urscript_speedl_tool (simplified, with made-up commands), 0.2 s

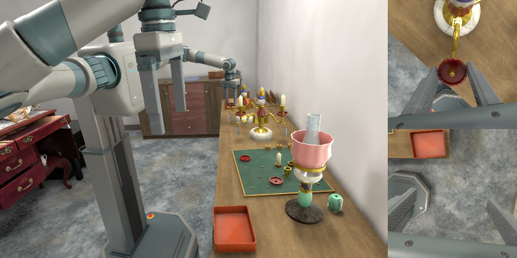R -64 152 468, 0 100 0, -26 0 -96, 128. L 214 441 1505, 3 100 2, 72 -1 -69, 52. Base. Camera 594, -3 37 93, 100 9 0

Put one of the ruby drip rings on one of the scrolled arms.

right: speedl(in_tool([0.000, 0.000, 0.000, 0.00, 0.00, 0.00]), a=5)
right: rq_move(0)
left: speedl(in_tool([0.001, 0.001, 0.001, 0.00, 0.00, 0.00]), a=5)
left: rq_move(128)
set_base([0.000, 0.000, 0.00])
